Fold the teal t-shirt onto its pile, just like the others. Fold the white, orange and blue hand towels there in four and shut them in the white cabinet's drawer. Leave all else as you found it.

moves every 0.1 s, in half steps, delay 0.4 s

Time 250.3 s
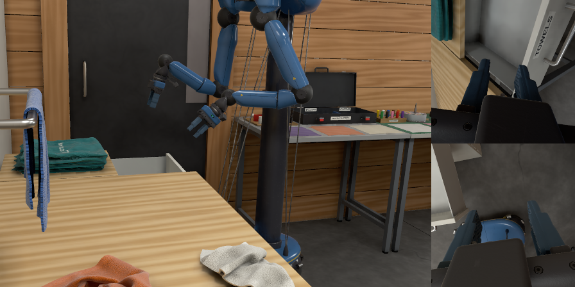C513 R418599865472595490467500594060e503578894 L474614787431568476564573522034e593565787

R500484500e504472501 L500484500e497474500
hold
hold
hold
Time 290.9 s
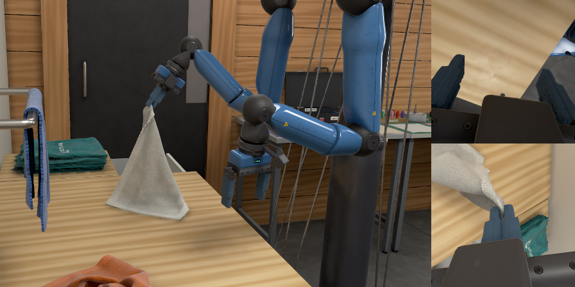C513 R446565646446582483422443473004e541566659 L519602537491599512581500558093e594565564

R511498469 B499483500
R511498469 B499483500
R511498469 B500484500
R511500469 B501484500
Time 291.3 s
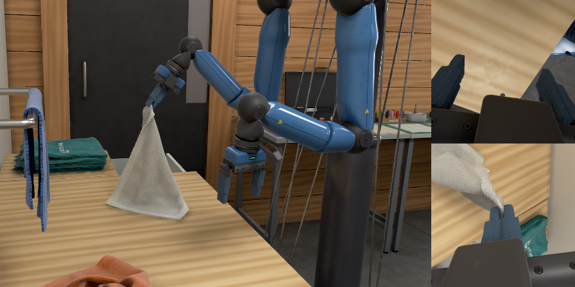C513 R447565646446582484422443473004e540566666 L517602544491599512581500558093e592565571

R511500469 B500484500
R509500470 B500484500
R509498473 B500485501
R511498472 B500485500
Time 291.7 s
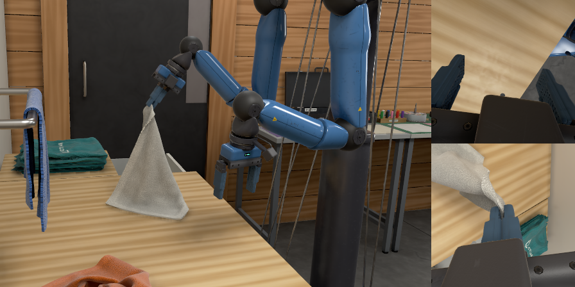C513 R447564646446582484422443473004e539566671 L515602551491599512581500558093e590565576

R511498472 B500486500
R509500473 B500486500
R508500474 B500487500
R508498474 B500487500
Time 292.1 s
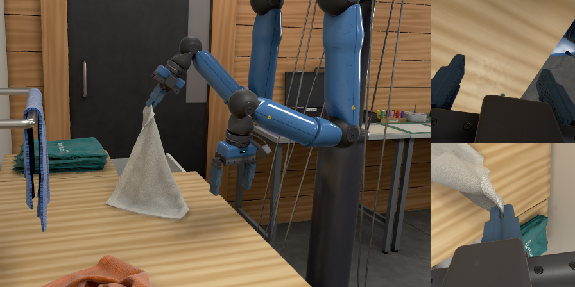C513 R446565646446582483422443473004e536566679 L512602558491599512581500558093e587565584

R508498477 B500488500
R507500479 B500488500
R508500480 B500489500
R508498480 B500489500
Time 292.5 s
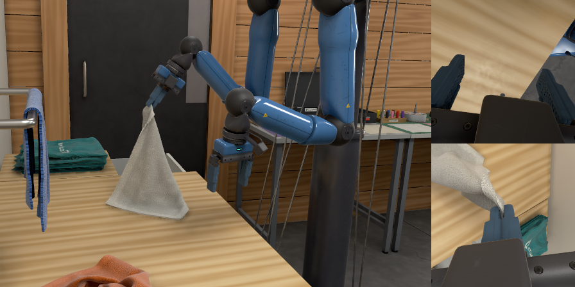C513 R447565646446582484422443473004e535566683 L510602563491599512581500558093e585565589

R507498482 B500490500
R507500482 B500491500
R505500483 B500492500
R505498486 B500493500
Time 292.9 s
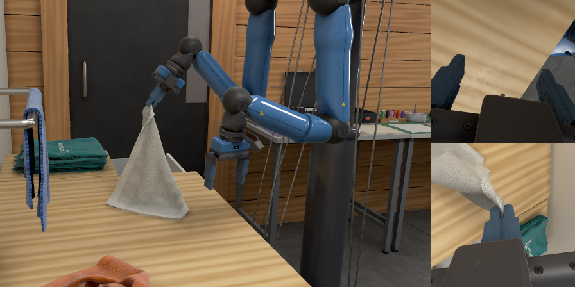C513 R447565646446582483422443473004e532566689 L508602569491599512581500558093e583565595

R504498487 B500494500
R503500489 B500494500
R504500490 B500495500
R504498493 B500496500
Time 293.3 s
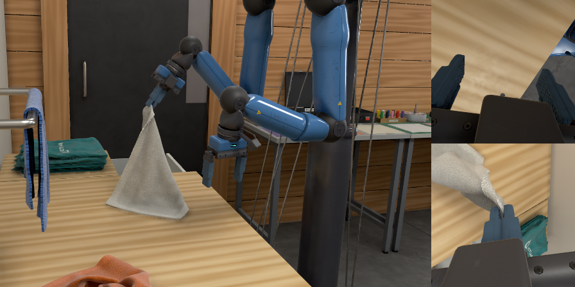C513 R446565646446582483422443473004e530566692 L507602572491599512581500558093e582565598

R503498494 B500497500
B499497500
R501500496
hold
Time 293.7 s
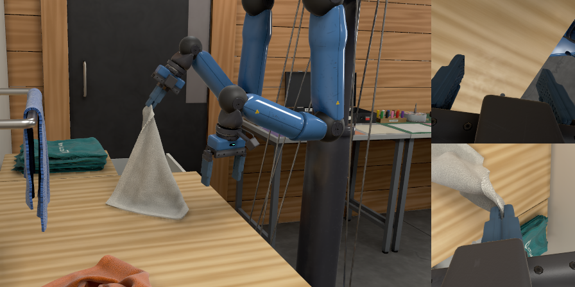C513 R447565646446582483422443472004e529566693 L506602575491599512581500558093e581565600

hold
hold
hold
hold
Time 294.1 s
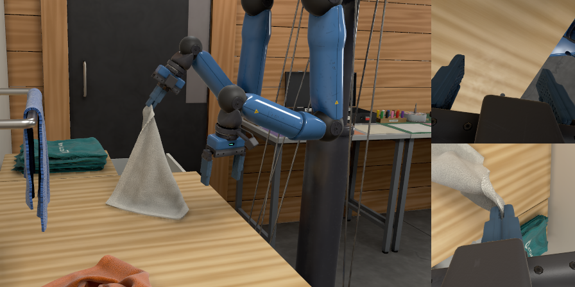C513 R447565646446582483422443473004e529566694 L506602576491599512581500558093e581565601

hold
hold
hold
hold
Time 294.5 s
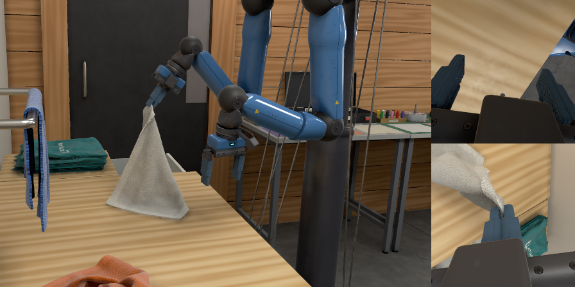C513 R447565646446582483422443473004e529566694 L506602576491599512581500558093e581565601

R494504509500500500500
R486510520501500499500
R479514530500500497500
R474516536500500497500
R470522543501500496500
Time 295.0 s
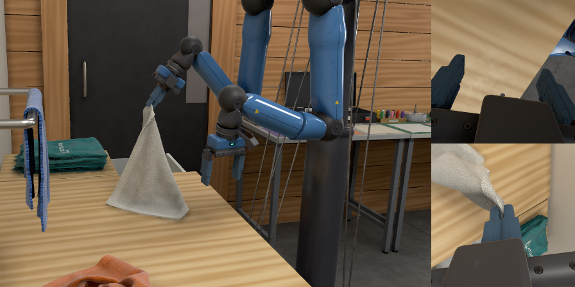C513 R447565646446582483422443472004e529566694 L506602576491599512581500558093e581565601

R465524547503502494500
R463524550503502494500
R465524550501500496500
R465526550501500496500
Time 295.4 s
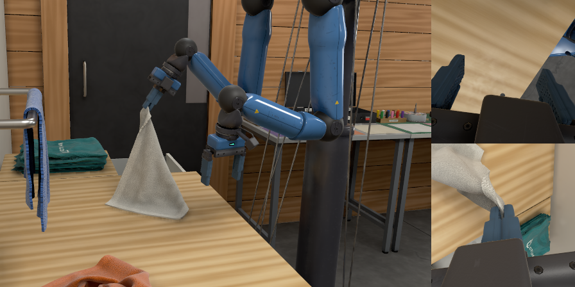C513 R442568652448584484421445472004e529566695 L506602576491599512581500558093e581565601

R467528549503500494500
R468532547501500493500
R470536546503502491500
R471540544504502493500
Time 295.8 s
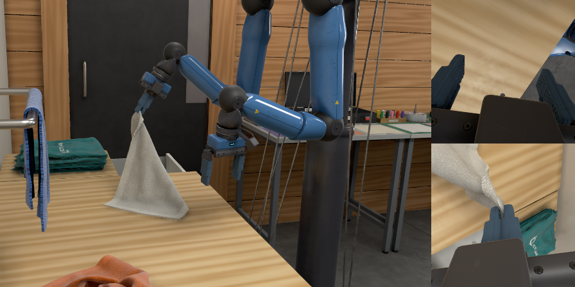C513 R433574664452586485418450472004e526565695 L506602576491599512581500558093e581565601

R471542541504500493500
R472544540503500491500
R474544541503500491500
R472542543503500491500
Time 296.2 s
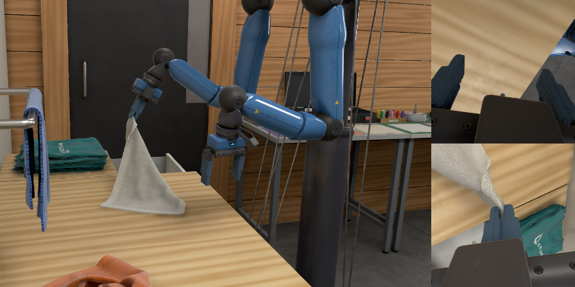C513 R426582674457589487416455471004e522565695 L506602576491599512581500558093e581565601

R472542543503500491500
R472542543503500491500
R474542541504500493500
R475538537503500494500
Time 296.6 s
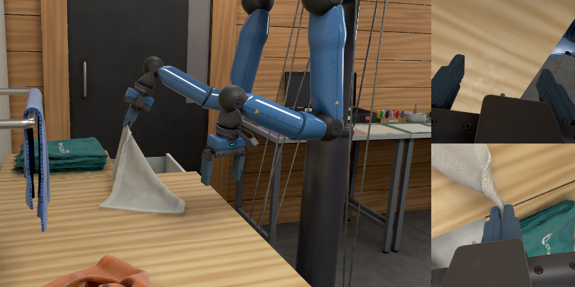C513 R420592684463592488413461470004e516564696 L506602576491599512581500558093e581565601

R481534531503502494500
R483526526503502494500
R488516519501500496500
R493508510
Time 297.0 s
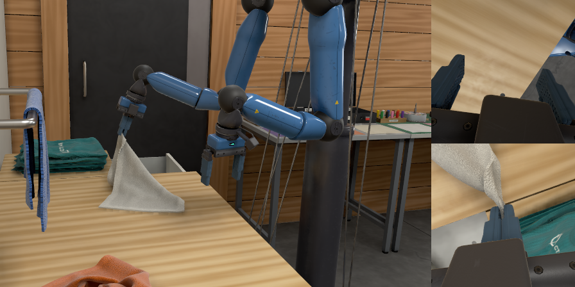C513 R414602693468594490411467469004e510563698 L506602576491599512581500558093e581565601

hold
hold
hold
R501498499501500499500
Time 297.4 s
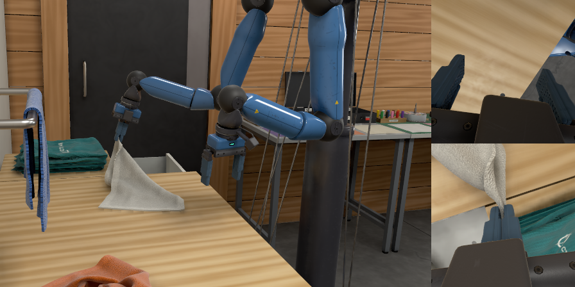C513 R410607698471595491410470469004e506562699 L506602576491599512581500558093e581565601

hold
R500500500
hold
hold
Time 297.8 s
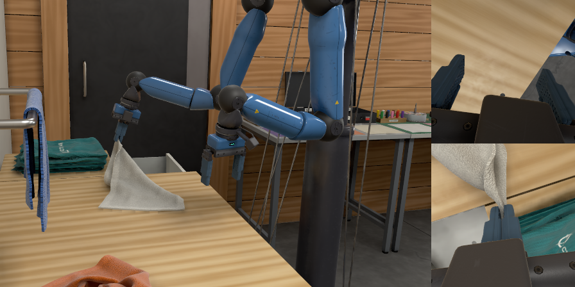C513 R410607698472596491410470469004e506562699 L506602576491599512581500558093e581565601

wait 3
R503500497 B500499500
R504500493 B501497500
R506498491 B501495500
R507500490 B501493500
R508500486 B502491500
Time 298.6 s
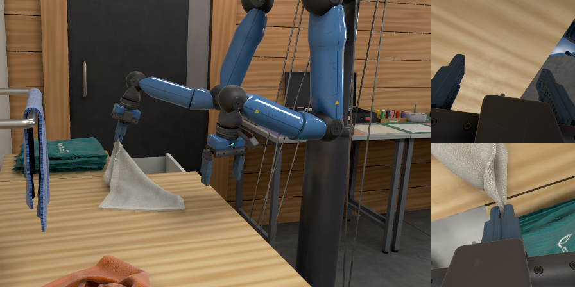C513 R410607698472596492410470469004e506562699 L506602576491599512581500558093e581565601

R510500484 B502490500
R511500483 B502489500
R512500479 B502488500
R515498476 B503486500
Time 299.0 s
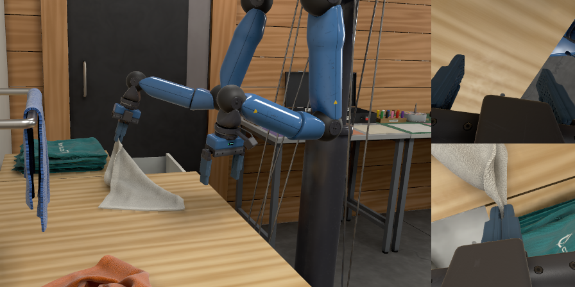C513 R410607698472596492410471469004e506562700 L505602578491599513581500558093e580565604

R517500474 B503486500
R515502476 B503485500
R514500474 B503485500
R517500471 B503484500
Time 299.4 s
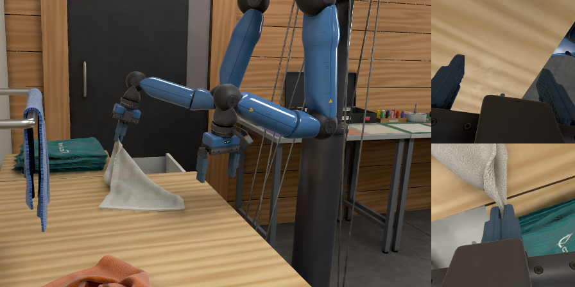C513 R410607698472596492410470469004e506563704 L502602582491599512581500558093e577565609

R518500473 B503485500
R517498474 B503485500
R517498474 B503486500
R515500476 B503486500
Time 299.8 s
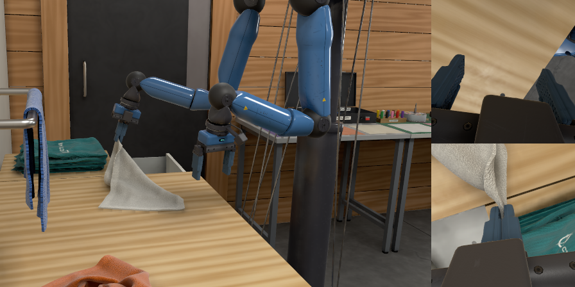C513 R410607698472596492410470469004e506564709 L499602588491599512581500558093e573565615

R514500477 B503487500
R512500479 B503488500
R511500480 B502489500
R511498483 B502490500
